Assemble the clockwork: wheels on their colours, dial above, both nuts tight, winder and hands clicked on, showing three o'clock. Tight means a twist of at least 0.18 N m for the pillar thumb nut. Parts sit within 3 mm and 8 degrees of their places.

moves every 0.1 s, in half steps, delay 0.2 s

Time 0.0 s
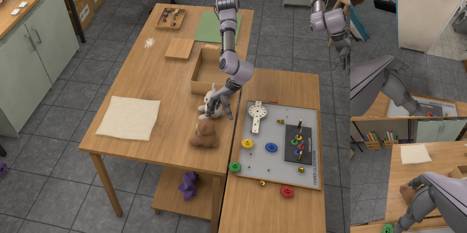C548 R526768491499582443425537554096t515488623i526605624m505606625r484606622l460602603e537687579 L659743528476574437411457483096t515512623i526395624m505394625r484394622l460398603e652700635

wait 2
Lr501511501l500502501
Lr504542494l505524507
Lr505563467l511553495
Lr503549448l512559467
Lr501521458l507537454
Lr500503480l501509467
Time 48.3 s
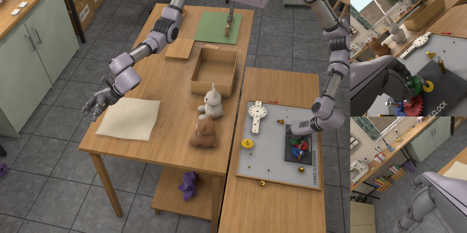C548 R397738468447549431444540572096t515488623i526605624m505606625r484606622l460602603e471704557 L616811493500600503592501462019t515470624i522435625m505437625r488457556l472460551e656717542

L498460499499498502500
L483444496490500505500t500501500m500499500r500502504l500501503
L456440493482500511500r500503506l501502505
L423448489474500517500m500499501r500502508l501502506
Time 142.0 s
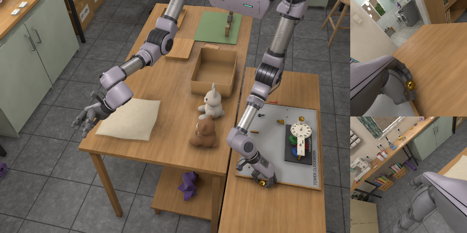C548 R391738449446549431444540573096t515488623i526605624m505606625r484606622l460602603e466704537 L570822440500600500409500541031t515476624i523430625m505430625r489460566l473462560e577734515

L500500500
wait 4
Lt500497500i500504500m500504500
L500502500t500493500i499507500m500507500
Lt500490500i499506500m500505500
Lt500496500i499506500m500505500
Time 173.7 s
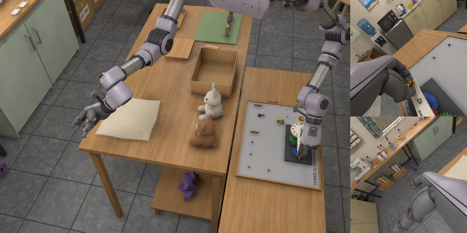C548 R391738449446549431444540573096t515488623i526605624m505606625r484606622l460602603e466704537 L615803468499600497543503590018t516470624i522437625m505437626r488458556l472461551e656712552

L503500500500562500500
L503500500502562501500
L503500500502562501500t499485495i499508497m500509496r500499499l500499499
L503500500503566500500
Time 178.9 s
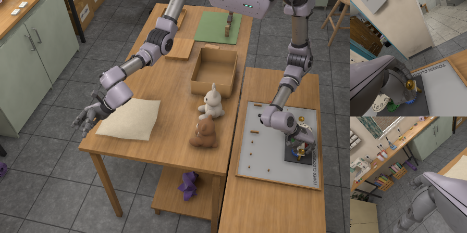C548 R391738449446549431444540573096t515488623i526605624m505606625r484606622l460602603e466704537 L614803467503600500402503483029t514475624i522431625m505431626r489460566l473462559e615736540

hold
hold
hold
Lt501498500i500503500m500504500
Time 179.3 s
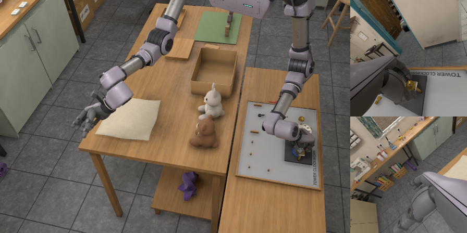C548 R391738449446549431444540573096t515488623i526605624m505606625r484606622l460602603e466704537 L615803467503600502411504454029t514475624i522431625m505431626r489460566l473462559e613736530

Lt501496500i500505500m500505500
Lm500506500
Lt500497501i500505500
Lt500501500i500501500m500501499
Lt500496499i500502499m500503498
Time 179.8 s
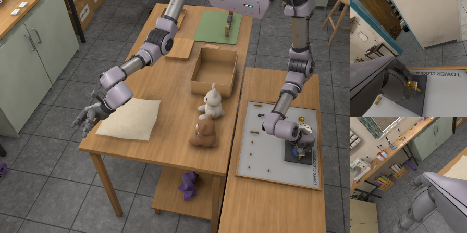C548 R391738449446549431444540573096t515488623i526605624m505606625r484606622l460602603e466704537 L615803467503600502411504455021t515472624i522436625m505436626r489460566l473462559e613736530

Lt501491498i500503499m500505498r500500497l500500497
Lt501488497i500505499m500506498
L499500502499522502500r500500497
L499502502499564502500t501488497i499506499m500507498r500500497l500500498
L499502502499594502500i499507498l500500498
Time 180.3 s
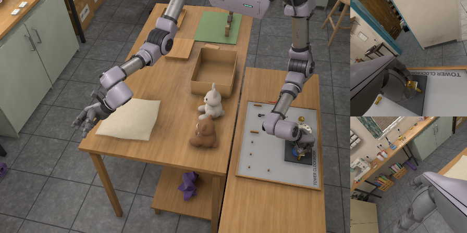C548 R391738449446549431444540573096t515488623i526605624m505606625r484606622l460602603e466704537 L615803467503600502410504456019t515470624i522437625m505436625r489460563l473462557e614736532

L499502502500606500500t500487496m500508497r500500497l500500498
L499502502498610499500t500485496i499508498m500509497r500499497l500499498
L500500503497608500500t501484495i499508498l500499498
L500500503499606502500r500499497l500499498
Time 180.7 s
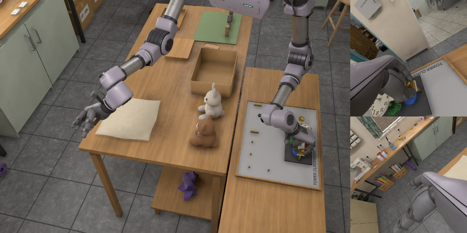C548 R391738449446549431444540573096t515488623i526605624m505606625r484606622l460602603e466704537 L615803467503600500403503523018t515470624i522437625m505437625r489459560l473462554e619734549

L500502503499608502500r500499498l500499498
L500502503499608502500
L503500503500606503500
L503500503500606503500
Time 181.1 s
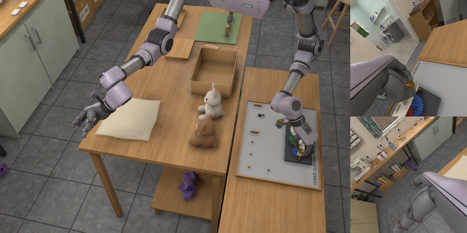C548 R391738449446549431444540573096t515488623i526605624m505606625r484606622l460602603e466704537 L614803468502600498448503585018t516470624i522437625m505437625r488458556l472461552e635725559

L503500503500604503500
L503500503499594502500
L502500501499578502500
L503500500500568503500
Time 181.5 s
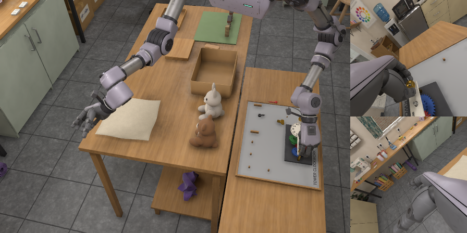C548 R391738449446549431444540573096t515488623i526605624m505606625r484606622l460602603e466704537 L614803468500600497513503599018t516470624i522437626m505437626r488458556l472460551e650716556

L503502500502562501500
L503502500500562500500t500486496i499507497m500508497r500499499l500499499
L503500500500560500500t500485495i499508497
L503500500501560498500
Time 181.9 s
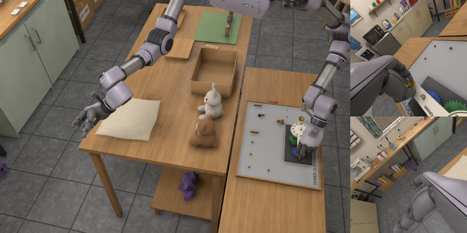C548 R391738449446549431444540573096t515488623i526605624m505606625r484606622l460602603e466704537 L615803468497600497561504579018t516470624i522437626m505438625r488458556l472460551e660708547

L503502500501564498500t499485495
L503502500503574500500
L503500500502582501500
L503500497502590501500
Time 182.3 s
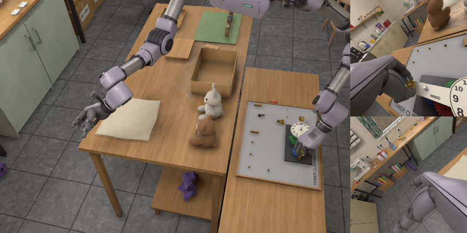C548 R391738449446549431444540573096t515488623i526605624m505606625r484606622l460602603e466704537 L615804468497600498589503545018t516470624i522437625m505437626r488457555l472459550e666701531

L503500497503598500500
L501500496501606498500
L500500497501608498500
L500500497501608498500
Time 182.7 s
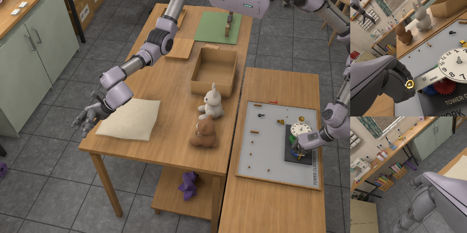C548 R391738449446549431444540573096t515488623i526605624m505606625r484606622l460602603e466704537 L615803468496600501596504471018t515470624i522437625m505437626r488457555l472459550e658708517

L500500497501606498500
L500500497501608498500
L498500496500606497500
L497500497501574496500
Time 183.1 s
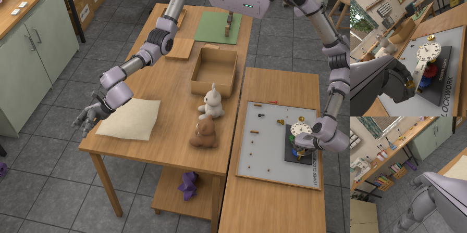C548 R391738449446549431444540573096t515488623i526605624m505606625r484606622l460602603e466704537 L615803468496600503546504411018t515470624i522437625m505437626r488457555l472459550e640722512

L498498499501532496500
L498498499
hold
Lt501489497i500506498m500507497
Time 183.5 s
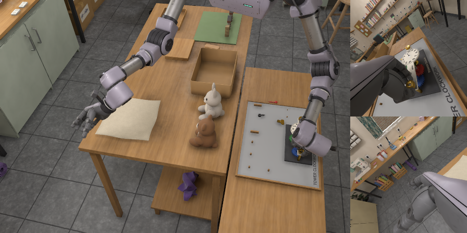C548 R391738449446549431444540573096t515488623i526605624m505606625r484606622l460602603e466704537 L615803468498600504504504400018t515470624i522437625m505437626r488457555l472459550e631727512

Lt501488497
Lt501486496i499507498m500508497
L498500499500498500500t500493498i500504499m500504498
L498500499500494500500t499500500i500500501m500500501
L500500500500488500500t500501500i500499500m500499500
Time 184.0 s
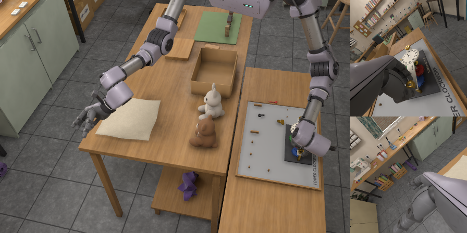C548 R391738449446549431444540573096t515488623i526605624m505606625r484606622l460602603e466704537 L615803468499600504504504400018t515470624i522437625m505437626r488457555l472459550e631727512

L500500500500478500500
L500500500500456500500t500501499i500499499m500499499
L502500501500428500500t500501500
L503500500500410500500t500504500i500496500m500496500
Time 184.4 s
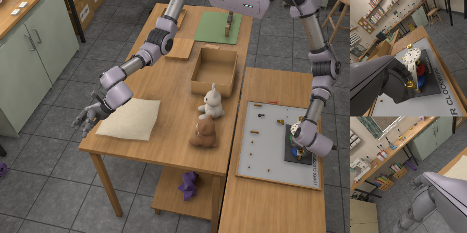C548 R391738449446549431444540573096t515488623i526605624m505606625r484606622l460602603e466704537 L615803468499600504513504401021t515472624i522435625m505436626r488457555l472459550e633726512

L503500500500404500500
L502500501500402500500t500502500m500497500r500501502l500501501
L500500503500404503500m500498500r500501505l500501504
L500500503500404503500r500501505l500501505
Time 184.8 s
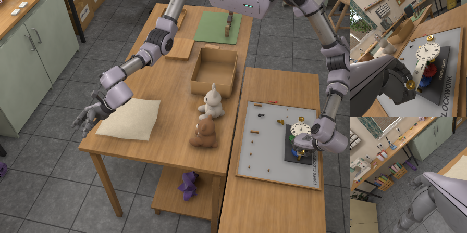C548 R391738449446549431444540573096t515488623i526605624m505606625r484606622l460602603e466704537 L615804467498600503574503433029t515476624i522431625m505432626r488457555l472459550e652714514

L502500501500402500500r500501505l500501505
L500500503500406500500r500501505l500501504
L500502503499408502500t500500501r500501504l500501503
L500502503497416500500r500501503l500501503
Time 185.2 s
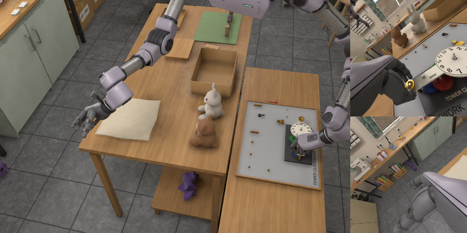C548 R391738449446549431444540573096t515488623i526605624m505606625r484606622l460602603e466704537 L615804468497600501599503489030t515476624i522431625m505431626r488458561l473461555e662704519

L499500502497428500500r500501502
L497500500497436500500
L499500502497440500500
L497500503498438499500
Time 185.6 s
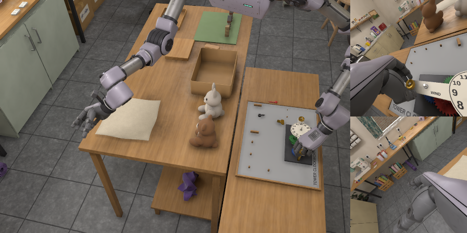C548 R391738449446549431444540573096t515488623i526605624m505606625r484606622l460602603e466704537 L615804468497600499585503553030t515476625i522431625m505431626r489460566l473462560e665703535

L496500502498440499500
L494500500497444500500t503498499
L493500502496462502500
L496502502497484500500
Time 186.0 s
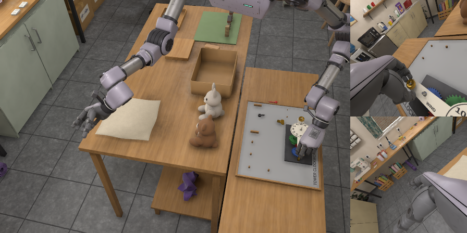C548 R391738449446549431444540573096t515488623i526605624m505606625r484606622l460602603e466704537 L615803468498600498553502585031t512477625i522431625m505431626r489460566l473462560e657710550

hold
L501500498500500500500t499501500
hold
hold
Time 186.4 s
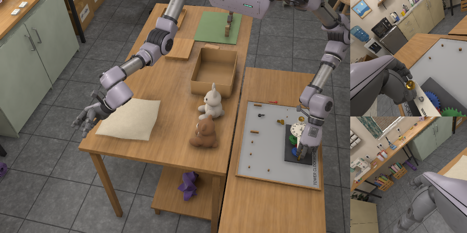C548 R391738449446549431444540573096t515488623i526605624m505606625r484606622l460602603e466704537 L614804468498600497543504590029t516475624i522431625m505431626r489460566l473462560e655712552

hold
Lt500498501i500503500m500504500
Lt500495501i499506500m500507500
Lt500491500i499509500
L500502500t500494500i500505500m500506500
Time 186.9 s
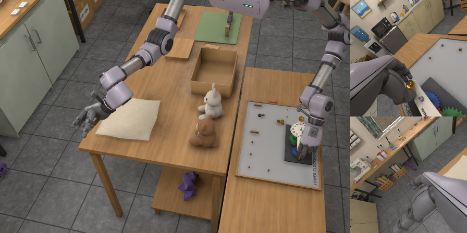C548 R391738449446549431444540573096t515488623i526605624m505606625r484606622l460602603e466704537 L614804468498600497543504590028t515475624i522433625m505433626r489460566l473462560e656712552

Lt500499499i500501499m500502499
Lt502486496i500506498m500507497r500500499l500500499
Lt503473490i499513496m500512494r500500497l500500497
Lt504464484i499518493m500517491
L500500500500512500500r500500497l500500497
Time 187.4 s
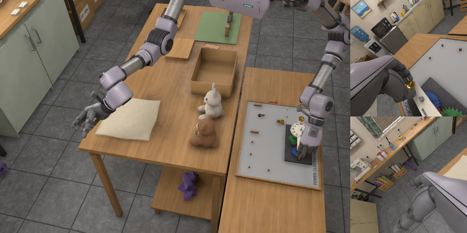C548 R391738449446549431444540573096t515488623i526605624m505606625r484606622l460602603e466704537 L615804468498600497543504590019t515471624i522436625m505437626r489460566l473462560e656712552

L500500500500536500500i498519493m500518492r500500497l500500498
L503502500500556500500l500500498
L503502500501562498500r500500497l500500498
L502502501501562498500
